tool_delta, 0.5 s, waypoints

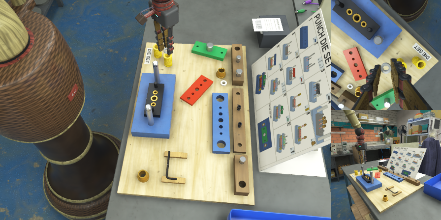R -35 736 741, 1 100 1, -60 0 80, 22. Base. Camera 1774, -5 84 54, 100 5 0

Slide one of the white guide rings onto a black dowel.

R590456515500501426490 B500500500
